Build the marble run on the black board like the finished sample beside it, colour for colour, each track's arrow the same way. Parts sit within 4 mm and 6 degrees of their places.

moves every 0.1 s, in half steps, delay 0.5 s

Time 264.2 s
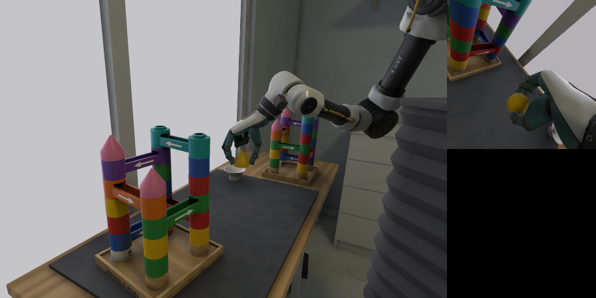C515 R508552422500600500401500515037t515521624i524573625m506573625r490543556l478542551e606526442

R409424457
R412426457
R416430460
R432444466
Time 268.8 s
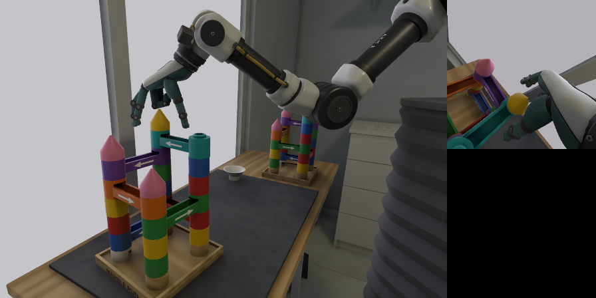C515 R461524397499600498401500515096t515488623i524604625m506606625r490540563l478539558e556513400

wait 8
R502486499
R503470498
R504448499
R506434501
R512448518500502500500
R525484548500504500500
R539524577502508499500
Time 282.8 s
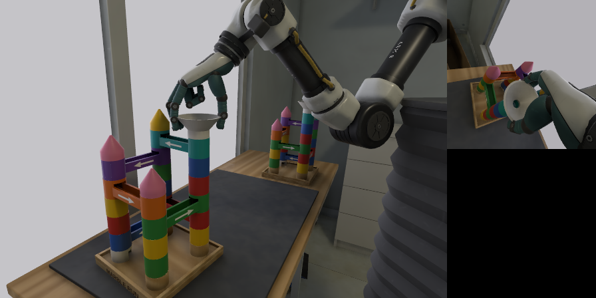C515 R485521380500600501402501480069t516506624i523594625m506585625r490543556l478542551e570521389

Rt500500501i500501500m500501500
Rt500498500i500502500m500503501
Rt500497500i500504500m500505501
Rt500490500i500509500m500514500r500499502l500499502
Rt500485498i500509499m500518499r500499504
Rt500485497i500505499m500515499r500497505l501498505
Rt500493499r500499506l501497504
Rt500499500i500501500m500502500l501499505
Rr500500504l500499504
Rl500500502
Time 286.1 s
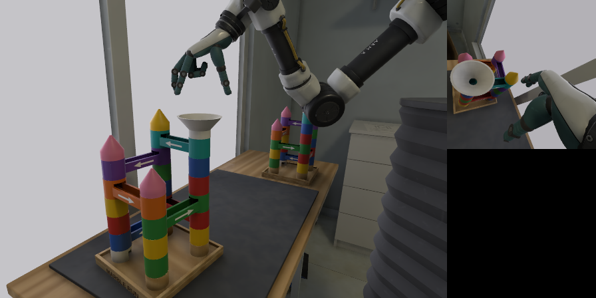C515 R484506407500600500402500480096t515488623i524606624m506606625r490541566l478539560e562515426

hold
hold
hold
hold
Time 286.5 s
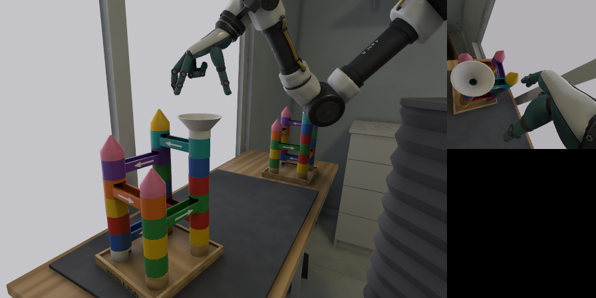C515 R484507407500600500402500480096t515488623i524606624m506606625r490541566l478539560e562515426

hold
hold
hold
hold
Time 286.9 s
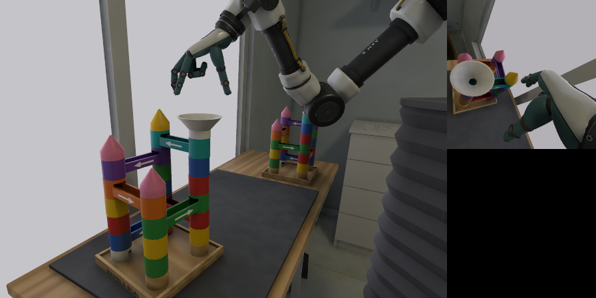C515 R484507407500600500402500480096t515488623i524606624m506606625r490541566l478539560e562514426

hold
hold
hold
hold
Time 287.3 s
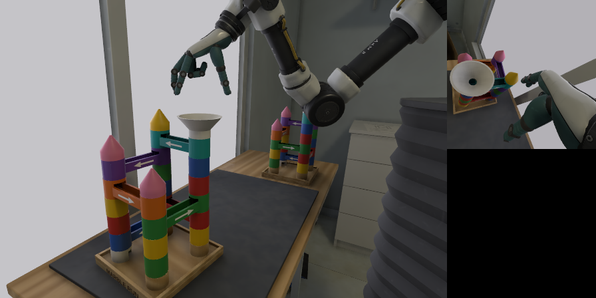C515 R484507407500600500402500480096t515488623i524606624m506606625r490541566l478539560e562514426

done
